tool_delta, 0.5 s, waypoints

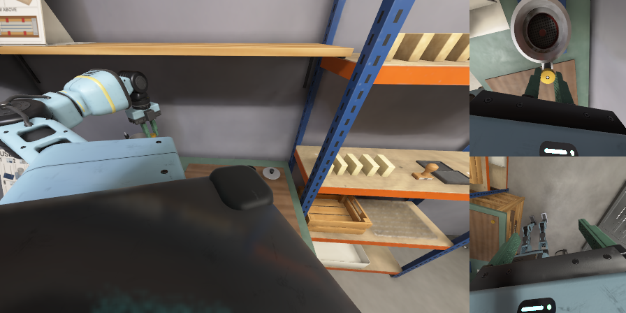R 458 114 -151, 1 100 0, 44 -1 -90, 110. L -353 339 586, 0 100 0, 51 0 86, 25. Base. Head 64 38. Camera 598, 0 62 79, 100 0 0

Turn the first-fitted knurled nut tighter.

R501501500501500500500 L500500499500500626475 B500500500 E500500
